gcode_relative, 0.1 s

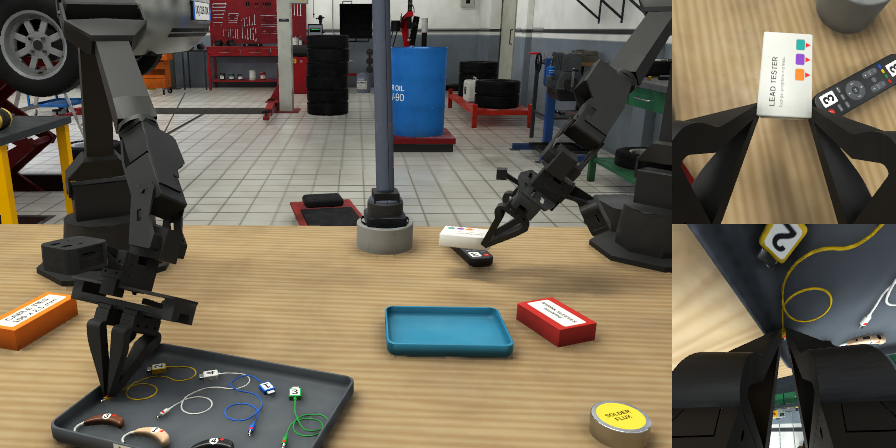R 484 -349 19, 44 -24 -87, 54 84 5, 4. L 172 142 69, -24 -52 -82, -91 42 0, 43. Camera 1089 -145 374, -96 5 -29, 5 100 0

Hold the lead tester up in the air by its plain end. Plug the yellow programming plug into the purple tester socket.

T1 G91 G1 X0.0 Y0.0 Z0.0 A0.0 B0.0 C0.0 S0.0
T2 G91 G1 X0.0 Y0.0 Z0.0 A0.0 B0.0 C0.0 S33.0
